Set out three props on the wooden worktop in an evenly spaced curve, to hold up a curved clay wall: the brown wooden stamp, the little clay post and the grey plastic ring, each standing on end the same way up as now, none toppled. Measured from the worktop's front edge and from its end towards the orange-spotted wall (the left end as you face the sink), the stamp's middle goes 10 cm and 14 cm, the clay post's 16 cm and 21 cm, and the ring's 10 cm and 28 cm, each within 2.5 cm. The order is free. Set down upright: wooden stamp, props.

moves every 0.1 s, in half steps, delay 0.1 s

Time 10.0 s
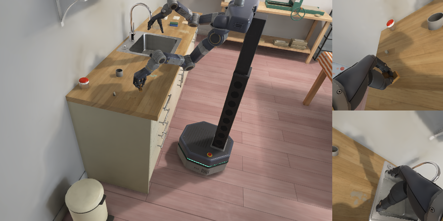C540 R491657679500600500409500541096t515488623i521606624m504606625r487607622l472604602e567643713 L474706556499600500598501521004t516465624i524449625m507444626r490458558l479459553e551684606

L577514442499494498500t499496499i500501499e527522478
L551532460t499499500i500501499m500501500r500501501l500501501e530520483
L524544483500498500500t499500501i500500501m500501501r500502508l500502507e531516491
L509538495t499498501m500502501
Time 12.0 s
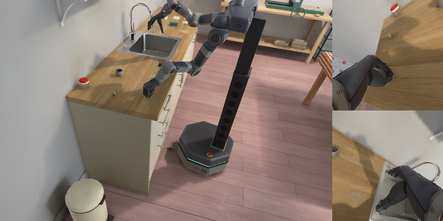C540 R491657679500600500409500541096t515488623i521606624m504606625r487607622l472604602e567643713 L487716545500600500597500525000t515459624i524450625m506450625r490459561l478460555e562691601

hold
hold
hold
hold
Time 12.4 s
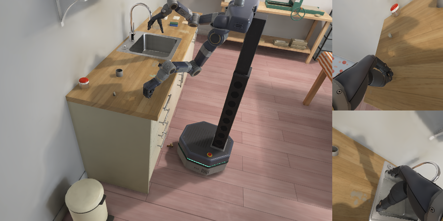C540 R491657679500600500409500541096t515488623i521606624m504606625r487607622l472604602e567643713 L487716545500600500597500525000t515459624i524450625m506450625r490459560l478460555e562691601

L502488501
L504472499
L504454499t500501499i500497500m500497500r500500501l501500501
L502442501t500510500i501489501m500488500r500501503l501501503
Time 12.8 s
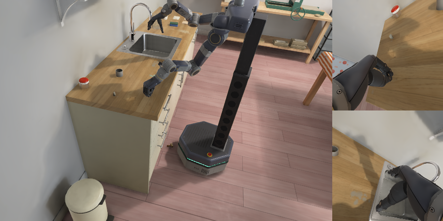C540 R491656679500600500409500541096t515488623i521606624m504606625r487607622l472604602e567643713 L487710545500600500597500525000t515459624i524449625m506449625r490459561l478460555e559690601

L502436501t500516500i500487500m500483500r500502503
L502438499t500515500i500484500m500485500r500501503l500501503
L502450499i499490500r500500502
L504466501t500503500
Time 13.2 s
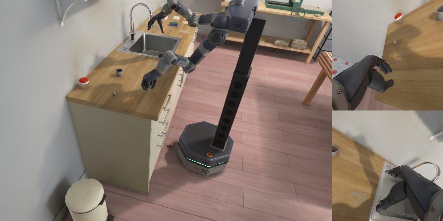C540 R490657679500600500409500541096t515488623i521606624m504606625r487607622l472604602e567643713 L487698545500600500597500526028t515475624i524433625m506432625r490460565l478461559e551686602

L504482501r500499501
Li500499500
hold
hold
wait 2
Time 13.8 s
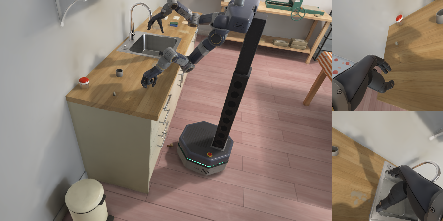C540 R490657679500600500409500541096t515488623i521606624m504606625r487607622l472604602e567643713 L487696545500600500597500525030t515476624i524431626m506431625r490460566l478461559e550685602

L502500501
L501500502
hold
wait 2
L507498490500498500500t500504500i500496500m500496500
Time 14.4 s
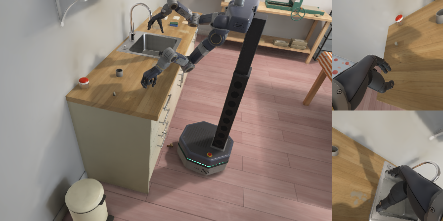C540 R490657679500600500409500541096t515488623i521606624m504606625r487607622l472604602e567643713 L487696545500600500597500525030t515476624i524431626m506431625r490460566l478461559e550685602

L514498475500496500500
L521498458500492500500e482492489
L526498440500490500500
L532498424501488502500
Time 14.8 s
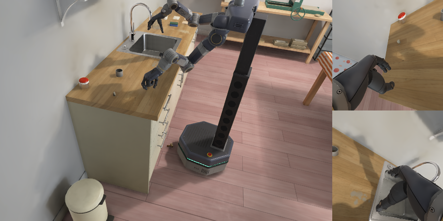C540 R491657679500600500409500541096t515488623i521606624m504606625r487607622l472604602e567643713 L490696538500600500595500530037t515479624i524427626m506427625r490460566l478461559e546684599

L538498414500486500500
L541498411500484500500
L540498409500484500500
L540498409498486501500
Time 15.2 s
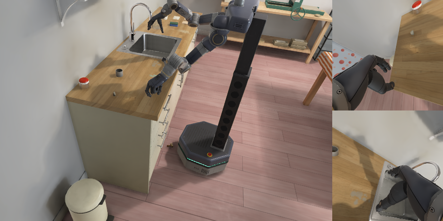C540 R490656679500600500409500541096t515488623i521606624m504606625r487607622l472604602e567643713 L497696521500600500592500539038t515479624i524427626m506427625r490460566l478461559e541682591

L541498411498486501500e474480447
L541498411500484500500e476476445
L541498411500484500500e481478441
L541498411498484501500e487478439
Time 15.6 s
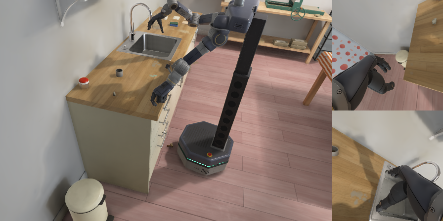C540 R490656679500600500409500541096t515488623i521606624m504606625r487607622l472604602e567643713 L506696498500600501586499550038t515479624i524427626m506427625r490460566l478461559e535676575

L539498414498484501500
L534496423498488501500
L529496435498490501500
L522498454500492500500
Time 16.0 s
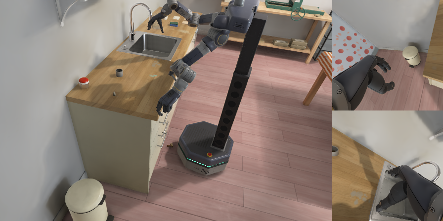C540 R490656679500600500409500541096t515488623i521606624m504606625r487607622l472604602e567643713 L513696482500600500581500558038t515479624i524427626m506427625r490460566l478461559e533672564

L514498471500494500500
L509498487
hold
hold
